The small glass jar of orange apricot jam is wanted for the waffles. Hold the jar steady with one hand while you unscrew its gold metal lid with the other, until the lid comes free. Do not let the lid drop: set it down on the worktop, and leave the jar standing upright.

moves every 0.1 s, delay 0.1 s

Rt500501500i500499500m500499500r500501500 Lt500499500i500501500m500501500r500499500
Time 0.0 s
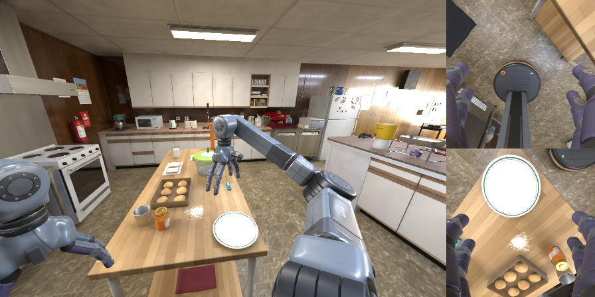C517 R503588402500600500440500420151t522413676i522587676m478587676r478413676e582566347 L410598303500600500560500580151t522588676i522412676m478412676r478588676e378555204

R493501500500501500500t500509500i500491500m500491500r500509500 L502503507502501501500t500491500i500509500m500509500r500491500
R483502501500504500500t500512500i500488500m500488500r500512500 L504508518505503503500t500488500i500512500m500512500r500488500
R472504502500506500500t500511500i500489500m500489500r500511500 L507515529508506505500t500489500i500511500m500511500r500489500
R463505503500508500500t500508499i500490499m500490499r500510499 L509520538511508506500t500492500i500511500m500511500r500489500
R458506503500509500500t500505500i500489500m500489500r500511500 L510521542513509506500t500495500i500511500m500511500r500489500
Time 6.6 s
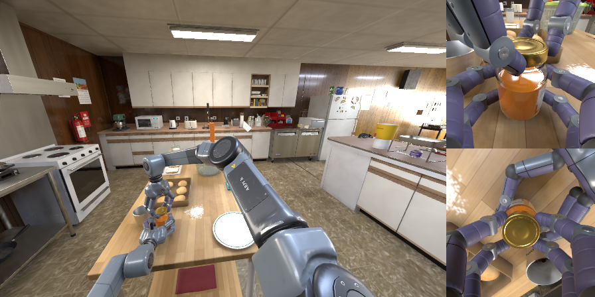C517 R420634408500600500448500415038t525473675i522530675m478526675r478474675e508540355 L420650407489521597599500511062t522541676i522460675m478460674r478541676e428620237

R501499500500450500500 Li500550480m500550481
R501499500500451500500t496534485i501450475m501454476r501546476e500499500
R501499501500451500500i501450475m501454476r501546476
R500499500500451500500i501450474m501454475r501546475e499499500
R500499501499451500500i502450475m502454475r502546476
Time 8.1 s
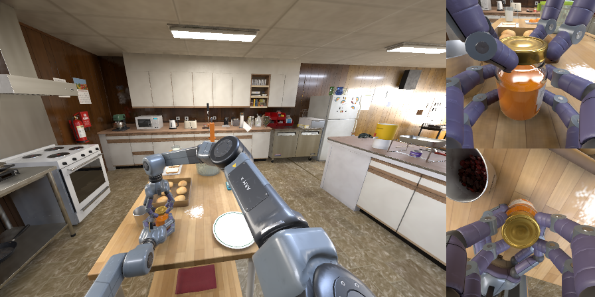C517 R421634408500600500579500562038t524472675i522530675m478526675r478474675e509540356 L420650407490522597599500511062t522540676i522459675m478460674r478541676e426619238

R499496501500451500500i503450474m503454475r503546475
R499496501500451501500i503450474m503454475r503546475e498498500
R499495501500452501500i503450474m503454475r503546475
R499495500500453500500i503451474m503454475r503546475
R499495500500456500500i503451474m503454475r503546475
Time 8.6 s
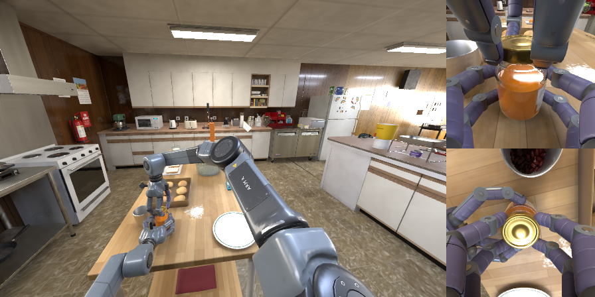C517 R421633408500600500498500600038t524472675i522530675m478526675r478474675e509540356 L420650407490522597599499511062t522540676i522459675m478460674r478541676e426619238

R499498500500464500500i503450474m503454475r503546475
R499498501500474500500i503450474m503454475r503546475
R499498500500486500500i503450474m503454475r503546475
Ri503450474m503454475r503546475
Ri503450474m503454475r503546475
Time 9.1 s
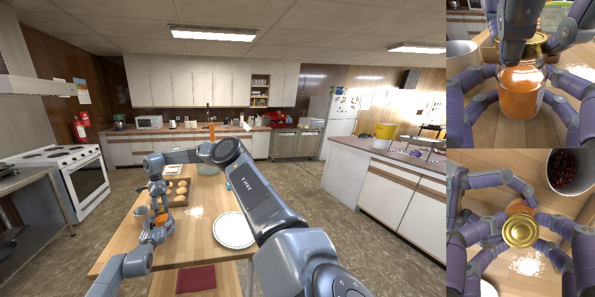C517 R420632408500600500451501587038t524472675i522530675m478526675r478474675e509541356 L420650407490522597599500511062t522540675i522459675m478460674r478541676e426619238

Rt497529488i504458481m504461481r504539482
R499497500i504457480m504460481r504540481
R500491500t496533485i504452476m504456477r504544477
R504485499500501500500t496534485i504450474m504454475r504546476
R514482498500505500500t497529488i504457480m504461481r504539482
R526483497500508500500t497524491i504463485m504467485r504533486
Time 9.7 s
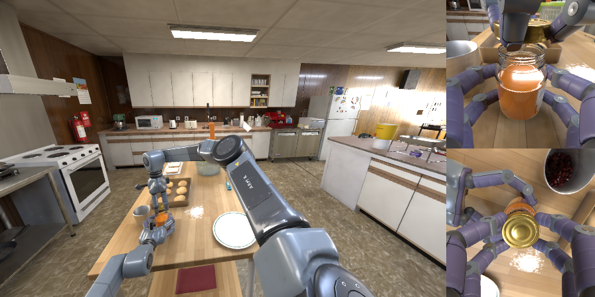C517 R422628408500600500452500588039t524472675i522530675m478526675r478474675e510539356 L421650407490521597599500510062t522540675i522459675m478460674r478541676e426619238

R538490496500508500500i504463485m504467485r504533486
R544499495500507500500t497526490i504460483m504464484r504535485
R546508495500507500500t497530488i504456479m504459480r504540481
R544515495499506499500t497533485i504452475m504455476r504544477
R540522496499506499500t497532486i504453477m504457478r504543479
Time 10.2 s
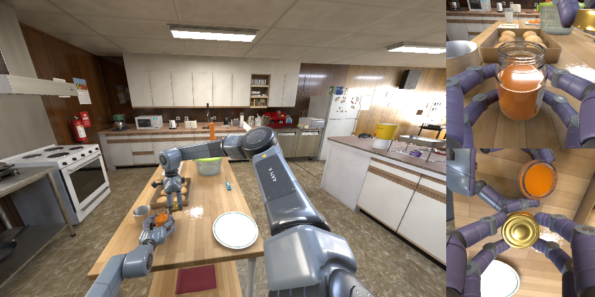C517 R443627406499600501465499594039t524472675i522530675m478527675r478474675e532534357 L420650407490521597599500510062t522540675i522459675m478460674r478541676e426619238

R536528496500506499500t497533485i504452476m504455476r504544477
R530534496500506499500t497532486i504454477m504457478r504542479
R524538497499505500500t497526490i505461483m505465484r505535485
R516539498499503500500t497524491i505463485m505467486r505533486
R510536499i505463485m505466486r505533486
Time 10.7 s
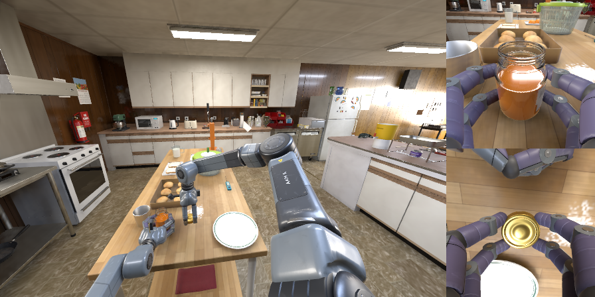C517 R460645404500600500475500597039t524472675i522530675m478527675r478474675e546539358 L420650407490521597599500510062t522540675i522459675m478460674r478541676e426619238

R505530499t497527490i505460483m505464484r505535485
R502522499i505460482m505464483r505535484
R500513499t497525490i505463484m505466485r505533485 Lm501550482r501447477
R500507500i505463484m505467485r505533485
R500504499t497527489i505461483m505465484r505536484
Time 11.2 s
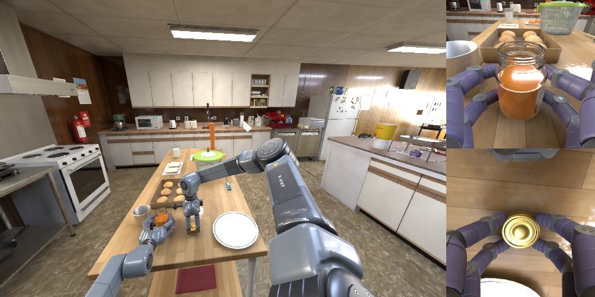C517 R462657404500600500475500597039t524471675i522530675m478526675r478473675e545543359 L420650407490521597599500510062t522540675i522459675m478460675r478541676e426619238

Rt497530487i505457480m505460481r505540481
Rt497534485i505452476m505456477r505544477
Rt497535483i505451474m505454475r505546475
R500503499t498526490i503463485m503466485r503534485 Lt500473492i500537489m500537490r500461487
R500502499t499507498i501489497m501489497r501511497 Lt500492499i500512499m500511499r500488498
R500500499t500499500i500501500m500501500r500499500 Lt500501500i500499500m500499500r500501500
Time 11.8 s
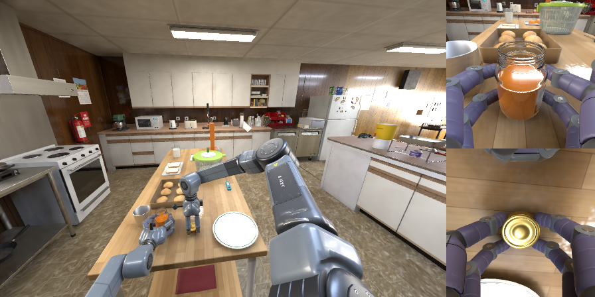C517 R462657405500600500475500597039t524472675i522530675m478526675r478473675e545543359 L420650407490521597599500511062t522540675i522459675m478459675r478541676e426619238

Rt500498500i500502500m500502500r500498500 Lt500502500i500498500m500498500r500502500
Rt499497500i500503500m500503500r500497500 Lt500503500i500498500m500498500r500503500
Rt499496500i500504500m500505500r500496500 Lt500504500i500497500m500497500r500504500
Rt499486500i500514500m500516500r500485500 Lt500513500i500488500m500487500r500513500
Rt499483500i500518500m500520500r500481500 Lt500516500i500485500m500484500r500516500
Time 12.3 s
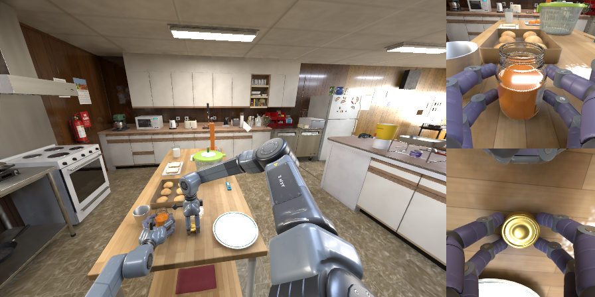C517 R462657404500600500475500597048t523466676i522534675m478531675r478468675e545543359 L420650407490521597599500510071t522545676i522455676m478455675r478545676e426619238

R500499500t499489500i500518500m500520500r500481500 L500501498t500512500r500512500
R500492500t499498500i500514500m500515500r500486500 L501499493
R500483500i500503500m500503500r500499500 L502496485m500498500
R500472499i500495501m500496501r500504501 L503493474
R500463499i500493501m500493501r500506501 L503490466
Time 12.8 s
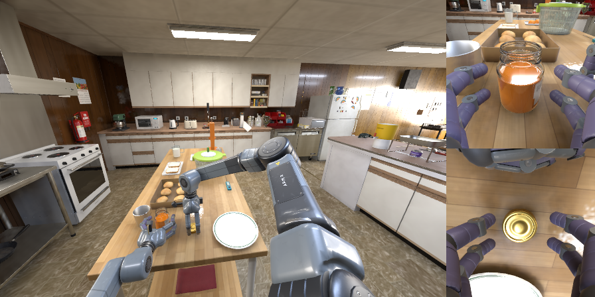C518 R462652404500600500475500597080t522454676i522553675m478552675r478449675e546542358 L421649402490521597599500510099t522559676i522441676m478441675r478559676e427624233

R500455499r500504500 L503486460
R500453500i500497500 L503484458
R500456500 L503485460e508522462
R500461500 L504485465
R500469500 L504487473
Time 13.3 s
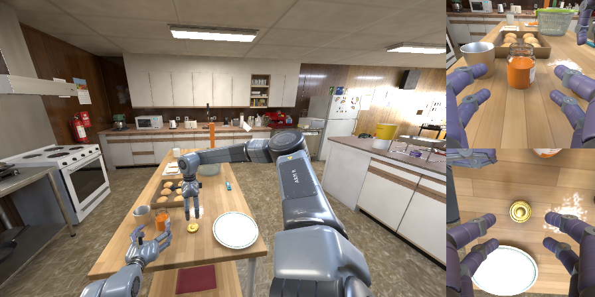C517 R462629404500600500475500597073t522454676i522546676m478546676r478454676e552536356 L423642381490521597599500511099t522559676i522441676m478441675r478559676e431639213

R500477500 L502490481
R500488500 L501495490
hold
hold
hold
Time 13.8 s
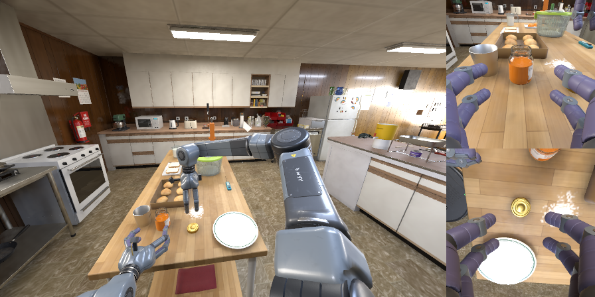C517 R462620404500600500475500597072t522454676i522546676m478546676r478454676e553533355 L424638374490521597599500511099t522559676i522441676m478441675r478559676e432642204

R500500500
hold
hold
hold
hold
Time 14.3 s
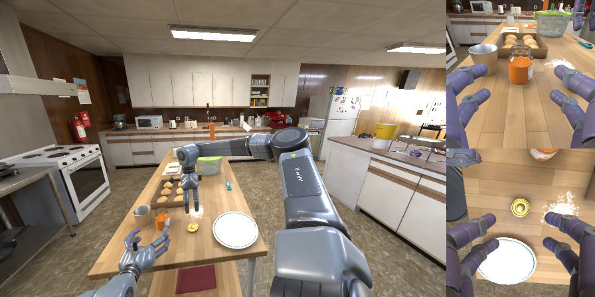C517 R462620404500600500475500597072t522454676i522546676m478546676r478454676e553533355 L424638374490521597599500510099t522559676i522441676m478441675r478559676e432642205

hold
hold
hold
hold
hold
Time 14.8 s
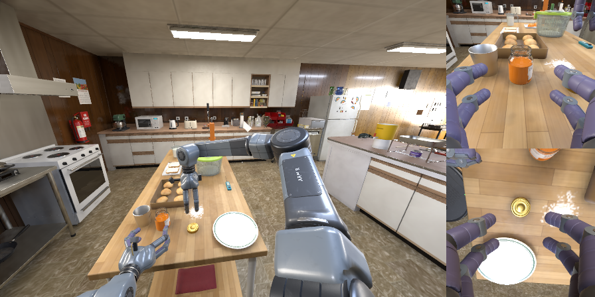C517 R462620404500600500475500597072t522454676i522546676m478546676r478454676e553533355 L424638374490521597599500510099t522559676i522441676m478441675r478559676e432642205

done
